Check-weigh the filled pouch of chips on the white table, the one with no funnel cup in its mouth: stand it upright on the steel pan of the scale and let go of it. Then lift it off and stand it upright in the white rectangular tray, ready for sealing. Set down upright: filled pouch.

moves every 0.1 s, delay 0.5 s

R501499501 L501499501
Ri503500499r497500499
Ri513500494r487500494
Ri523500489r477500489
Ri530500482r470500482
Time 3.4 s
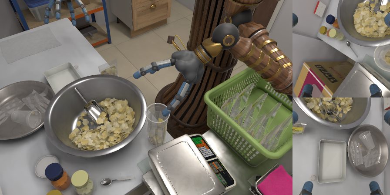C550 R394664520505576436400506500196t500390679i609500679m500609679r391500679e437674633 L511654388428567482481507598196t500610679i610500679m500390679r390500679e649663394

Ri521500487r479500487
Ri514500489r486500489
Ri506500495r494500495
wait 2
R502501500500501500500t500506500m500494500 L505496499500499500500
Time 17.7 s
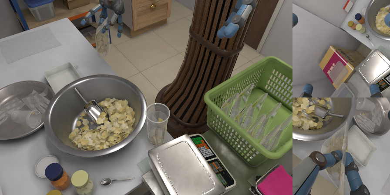C550 R442669506456578457438508578000t500492680i615500677m508505681r385500677e464656632 L533568374432567470465506593196t500610679i610500679m500390679r390500679e663585399

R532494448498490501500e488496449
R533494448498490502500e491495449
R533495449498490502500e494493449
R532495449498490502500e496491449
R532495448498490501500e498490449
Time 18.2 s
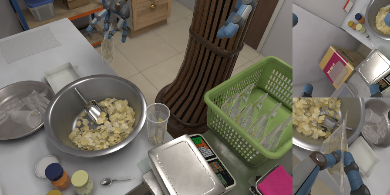C550 R453668489460578452430507571000t500492680i615500677m509506681r385500677e458656615 L532568374432567470465507593196t500610679i610500679m500390679r390500679e663584399

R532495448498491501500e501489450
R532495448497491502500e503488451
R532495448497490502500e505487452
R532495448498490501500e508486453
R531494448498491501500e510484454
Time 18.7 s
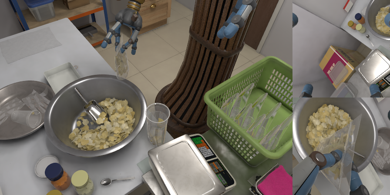C550 R471665458467576444418506556000t500491680i615500677m506506682r385500677e453652585 L532568374432567470465507593196t500610679i610500679m500390679r390500679e663584399

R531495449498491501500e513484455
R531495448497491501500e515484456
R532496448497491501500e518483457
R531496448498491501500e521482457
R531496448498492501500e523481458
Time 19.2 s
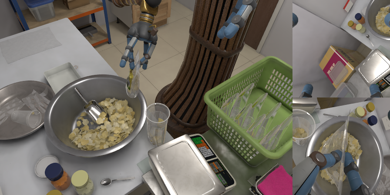C550 R489663428476575438409505541000t500492680i615500677m507506682r385500677e456644557 L533568374432567470465507593196t500610679i610500679m500390679r390500679e663584399

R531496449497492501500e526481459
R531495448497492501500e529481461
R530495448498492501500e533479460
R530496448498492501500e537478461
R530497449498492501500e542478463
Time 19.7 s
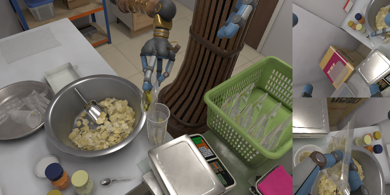C550 R507662398485574434403503526000t500492680i615500677m507508683r385500677e465634531 L533568374432567470465507593196t500610679i610500679m500390679r390500679e663584399

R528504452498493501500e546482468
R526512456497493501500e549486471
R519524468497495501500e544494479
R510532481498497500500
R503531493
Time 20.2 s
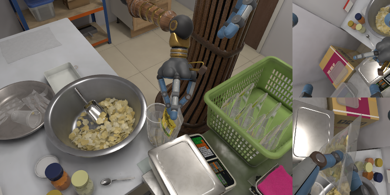C550 R525661367493572431401501511000t500493680i615500677m505508683r385500677e483622509 L533568374432567470465507593196t500610679i610500679m500390679r390500679e662584399

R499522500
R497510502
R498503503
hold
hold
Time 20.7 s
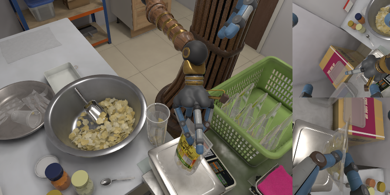C550 R539672346500572430400500501000t500492680i615500677m507506682r385500677e506617495 L533568374432567470465506593196t500610679i610500679m500390679r390500679e662584399

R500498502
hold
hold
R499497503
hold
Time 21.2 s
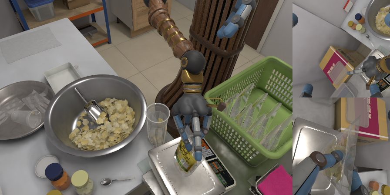C550 R539678345500571430400500501000t500493680i615500677m505507682r385500677e509619495 L532568374432567470465507593196t500610679i610500679m500390679r390500679e662584399

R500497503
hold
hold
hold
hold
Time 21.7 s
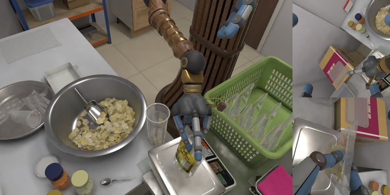C550 R538678345500571430400500501000t500492680i615500677m505507682r385500677e508619495 L533568374432567470465506593196t500610679i610500679m500390679r390500679e662584399

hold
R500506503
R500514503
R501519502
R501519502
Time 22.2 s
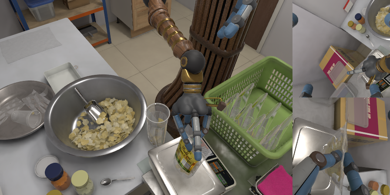C550 R538678345500571430400500501000t500492680i615500677m508506681r385500677e508619495 L533568374432567470465506593196t500610679i610500679m500390679r390500679e662584399

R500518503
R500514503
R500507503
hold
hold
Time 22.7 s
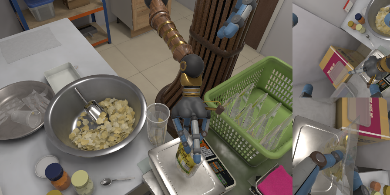C550 R538683345500571430400500500000t500492680i615500677m506508683r385500677e511621495 L532568374432567470465506593196t500610679i610500679m500390679r390500679e662584399

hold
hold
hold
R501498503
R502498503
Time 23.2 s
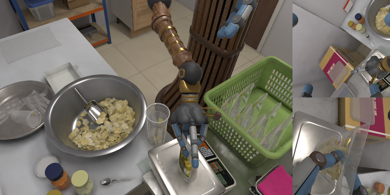C550 R538690345500571430400501501000t500492680i615500677m502508683r385500677e513624496 L533568374432567470465506593196t500610679i610500679m500390679r390500679e662584399

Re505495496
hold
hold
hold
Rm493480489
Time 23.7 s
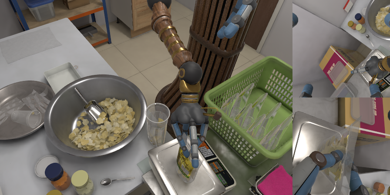C550 R538690345500571430400500501000t500492680i615500677m505507682r385500677e513624496 L533568374432567470465506593196t500610679i610500679m500390679r390500679e662584399

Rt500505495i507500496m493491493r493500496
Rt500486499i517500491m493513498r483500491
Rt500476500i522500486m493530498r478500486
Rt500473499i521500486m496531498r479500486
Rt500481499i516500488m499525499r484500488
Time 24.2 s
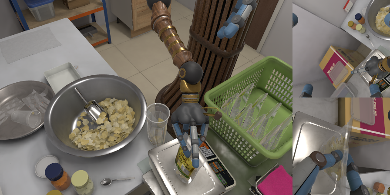C550 R539690345500571429400500501000t500492680i615500677m507506682r385500677e513623496 L532568374432567470465506593196t500610679i610500679m500390679r390500679e662584399

R500499503t500492499i508500494m499511500r492500494
Ri504500497r496500497
Ri501500499
Rt500501500
Ri500500499
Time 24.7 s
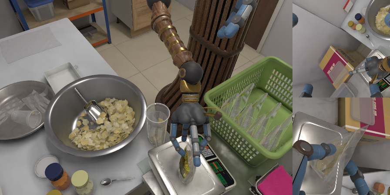C550 R539690345500571429400500501040t500469679i637500664m500528679r363500664e513623496 L533568374432567470465506593196t500610679i610500679m500390679r390500679e662584399

Ri503500497
Ri503500497
Ri503500497
Ri503500497
Ri503500497
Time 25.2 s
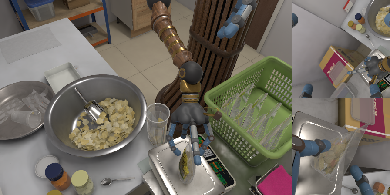C550 R539690345500571429400500501059t500461678i644500659m500539679r354500657e513623496 L533568374432567470465506593196t500610679i610500679m500390679r390500679e662584399

Ri503500497
hold
Ri503500497
Ri503500497
Ri503500497
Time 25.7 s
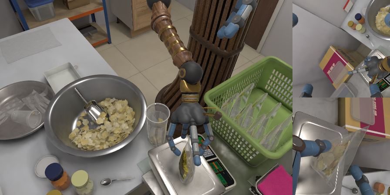C550 R539690345500571429400500501059t500461678i641500662m500539679r354500657e513623496 L533568374432567470465506593196t500610679i610500679m500390679r390500679e662584399

Ri503500497
Ri504500496
hold
Ri506500495
hold
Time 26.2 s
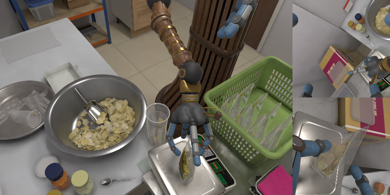C550 R539690345500571429400500501059t500461678i639500664m500539679r354500657e513623496 L533568374432567470465506593196t500610679i610500679m500390679r390500679e662584399

R501500501t500504500i509500492m500495500
R504502498
R506504495t500504500m500495500
R506505495t500504500m500495500
R504503498t500504500m500495500
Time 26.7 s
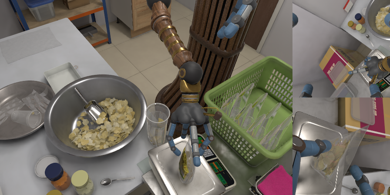C550 R539690345500571429400500501059t500461678i637500665m500539679r354500657e513623496 L533568374432567470465506593196t500610679i610500679m500390679r390500679e662584399

Rt500504500m500495500
Rt500504500m500495500
Rt500504500m500495500
Rt500504501m500495500
Rt500504501m500495500
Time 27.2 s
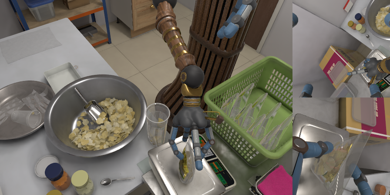C550 R540693342500571430400501500048t500467678i641500662m500534679r354500657e520621493 L533568374432567470465506593196t500610679i610500679m500390679r390500679e662584399

R502498503t500505500m500495500
Rt500506500m500494500
Rt500506500m500494500
Rt500505500m500494500
Rt500506500m500494500
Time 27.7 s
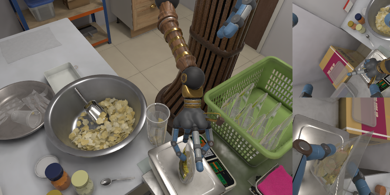C550 R540693342500571430400500501034t500473679i642500662m500526679r354500657e522621493 L532568374432567470465507593196t500610679i610500679m500390679r390500679e662584399

Rt500506499m500494499
Rt500506499m500493499
Rt500506499m500493499
Rt500505500m500493499
Rt500505500m500492500
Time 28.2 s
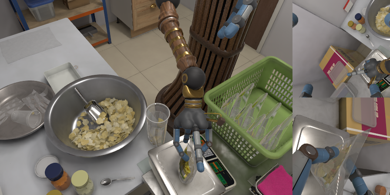C550 R541693341500571430400500501017t500482679i642500662m500518679r354500657e522621493 L533568374432567470465506593196t500610679i610500679m500390679r390500679e662584399

R500498504t500506499m500491500
Rt500508499m500490498
Rt500506497i504500496m500490495
Rt500510494i502500498m500482492r503500503
Rt500514491i498500502m500476488r507500506
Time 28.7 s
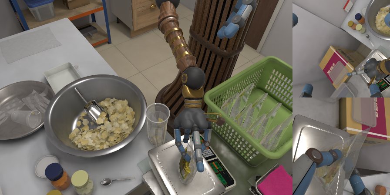C550 R541693341500571430400500501004t500489680i642500662m500512680r354500657e522621493 L533568374432567470465506593196t500610679i610500679m500390679r390500679e662584399

Rt500514492i494500504m500474487r508500507
Ri493500505r508500506
Ri493500505r508500506
Ri492500505r508500506
Ri492500505r508500505
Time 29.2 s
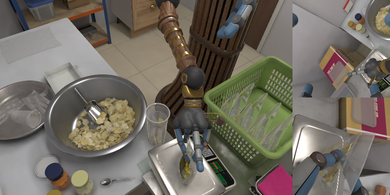C550 R541693341500571430400500501000t500491680i641500662m500511684r354500658e522621493 L532568374432567470465506593196t500610679i610500679m500390679r390500679e662584399

Ri493500504r507500504
Ri493500504
Ri494500503m481488494r506500503
R500497505i495500502r507500504
Ri496500502m480487494r507500504
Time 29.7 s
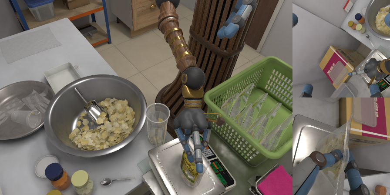C550 R541693341500571430400500501000t500492680i631500669m517502679r366500668e522621493 L533568374432567470465506593196t500610679i610500679m500390679r390500679e662584399

Ri496500502r505500502
R501498504
Ri497500501r502500501
Rr502500501
R499492506
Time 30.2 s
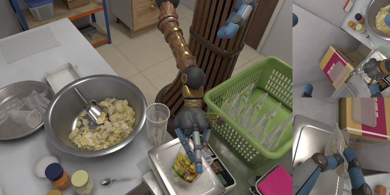C550 R541693342500571430400500501000t500498677i620500675m520499677r377500674e522621493 L533568374432567470465506593196t500610679i610500679m500390679r390500679e662584399

R495479511
R493465512
R496455507e483485499
R497450506500501500500e485479497
R490446512500503500500e477482501
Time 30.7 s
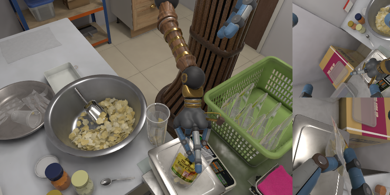C550 R541693342500571430400500501000t500500676i615500677m520500677r383500677e521621493 L533568374432567470465506593196t500610679i610500679m500390679r390500679e662584399

R478453523501505500500e467491509
R464468534501507500500e459501518
R456484542500508500500e456510525
R454494545500508500500e458514530
R454500545501508499500e463515531
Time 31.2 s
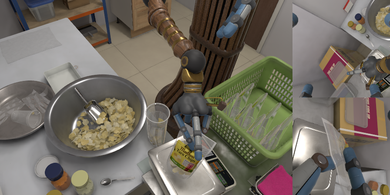C550 R538674345499570429400500501000t500499676i615500677m520498676r384500677e507618495 L532568374432567470465507593196t500610679i610500679m500390679r390500679e662584399

R455502545501508499500e467515532
R456502545501509500500e470515533
R456502545501509500500e473514533
R455503545502509500500e475513534
R453503545501509500500e477513535
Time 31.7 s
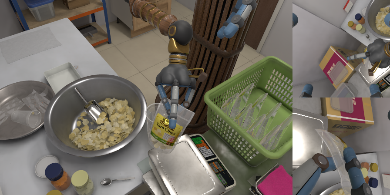C550 R519660363490570430401500514000t500501675i615500677m521498676r384500677e482621508 L532568374432567470465506593196t500610679i610500679m500390679r390500679e662584399

R453504546501508500500e479513537
R454504546501509500500e481512537
R455504545501509500500e484511536
R455505545502509500500e486511537
R454505545502509500500e488510538
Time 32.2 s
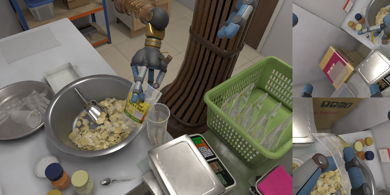C550 R494661387480571433404501530000t500501675i615500677m521496675r384500677e464630529 L533568374432567470465506593196t500610679i610500679m500390679r390500679e663584399

R454506545501509500500e489510539
R454506545501509500500e491510539
R454506545501509500500e493509538
R455507545501508500500t500499501e494507538
R455508545501508500500e496507537
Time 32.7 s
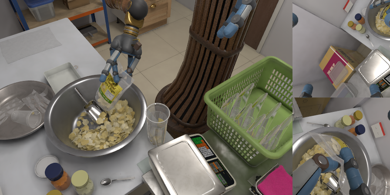C550 R468664412470572437410501544000t500501675i615500677m516493674r384500677e454638552 L532568374432567470465506593196t500610679i610500679m500390679r390500679e663584399

R455507545501509500500e498506536
R455507544501509500500e500505534
R455508544501509500500t500503498e501505533
R455509544501509500500e502505532
R455509544501508500500e503504531
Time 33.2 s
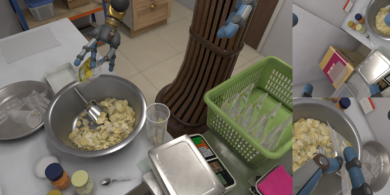C550 R442668436461572443418501558000t500505673i615500677m522497676r384500677e449643575 L532568374432567470465506593196t500610679i610500679m500390679r390500679e663584399

R456509545501508500500e503503529
R456509545500509500500e504502527
R456509544500509500500e504501525
R456509544501508500500e504500522
R456510544501508500500e504500520
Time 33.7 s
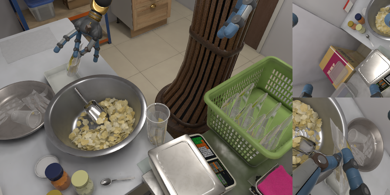C550 R417673460452573451429501570000t500498677i615500677m514495676r384500677e449647596 L533568374432567470465506593196t500610679i610500679m500390679r390500679e663585399

R457514543500509500500e504500518
R459521541500508500500e506503515
R464531537501507500500e509508511
R471543529501506501500e512512505
R481550520500504501500e513515500
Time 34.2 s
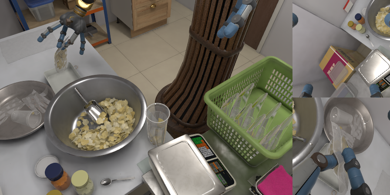C550 R391678484446574460441501581000t500498677i615500677m520497676r384500677e452649613 L532568374432567470465506593196t500610679i610500679m500390679r390500679e663585399

R491549511e513516497
R498540505e511514494
R501528502e507509494
R502516501t500512493
R502506501
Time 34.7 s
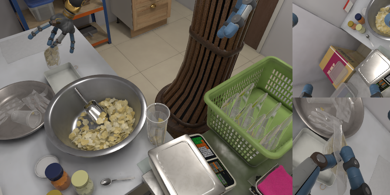C550 R370694505441574468453500588000t500494679i615500677m521492673r384500677e457652621 L532568374432567470465506593196t500610679i610500679m500390679r390500679e663585399

hold
hold
Rm479495499
hold
hold
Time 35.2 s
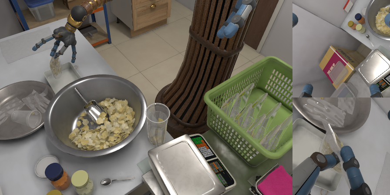C550 R367713508440574469454500589000t500494679i615500677m521491673r384500677e462658620 L532568374432567470465506593196t500610679i610500679m500390679r390500679e663585399

R500500500t500513493m479494498
R501500499
R501500499
hold
hold
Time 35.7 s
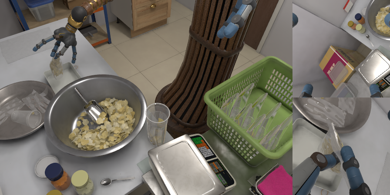C550 R367714508440574469454500589000t500494680i615500677m521491673r384500677e463659620 L532568374432567470465506593196t500610679i610500679m500390679r390500679e663585399

hold
hold
hold
hold
hold
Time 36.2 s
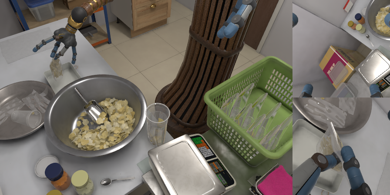C550 R367714507440574469454500589000t500494680i615500677m521492673r384500677e462659619 L532568374432567470465506593196t500610679i610500679m500390679r390500679e663585399

hold
hold
hold
hold
hold
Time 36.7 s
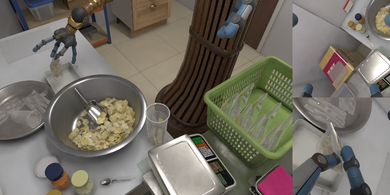C550 R367714507440574469454500589000t500495680i615500677m521492673r384500677e462659619 L532568374432567470465506593196t500610679i610500679m500390679r390500679e663585399

Rt500504497
hold
hold
hold
hold
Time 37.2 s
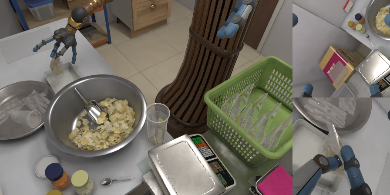C550 R367714507440574469454500589000t500502675i615500677m522491672r384500677e462659619 L532568374432567470465506593196t500610679i610500679m500390679r390500679e663585399

hold
hold
Rt500512493
hold
hold
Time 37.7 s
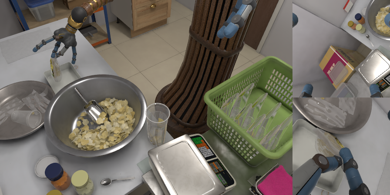C550 R367714507440574469454500589000t500500676i615500677m514492674r384500677e462659619 L532568374432567470465506593196t500610679i610500679m500390679r390500679e663585399

hold
hold
hold
hold
hold
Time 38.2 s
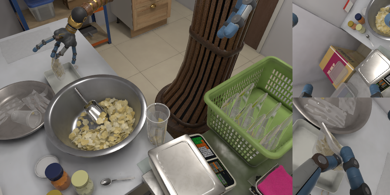C550 R367714507440574469454500589000t500499677i615500677m519489672r384500677e462659619 L532568374432567470465506593196t500610679i610500679m500390679r390500679e663585399

hold
hold
hold
Rm479487494
hold
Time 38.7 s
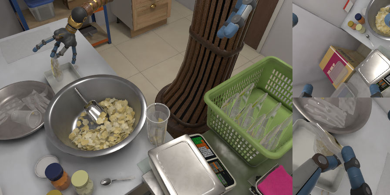C550 R367714507440574469454500589000t500501676i615500677m522495675r384500677e462659619 L532568374432567470465506593196t500610679i610500679m500390679r390500679e663585399

hold
hold
hold
hold
hold
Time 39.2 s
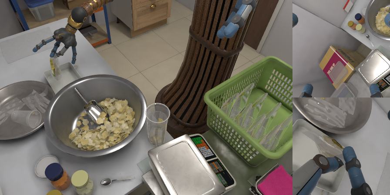C550 R367714507440574469454500589000t500501676i615500677m521496675r384500677e462659619 L532568374432567470465506593196t500610679i610500679m500390679r390500679e663585399

Rm479492497
hold
hold
hold
hold
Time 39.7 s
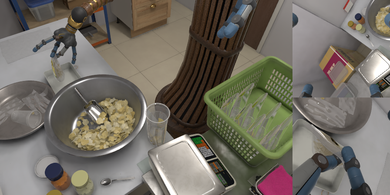C550 R367714507440574469454500589000t500496679i615500677m521493674r384500677e462659619 L532568374432567470465506593196t500610679i610500679m500390679r390500679e663585399

hold
hold
hold
hold
hold
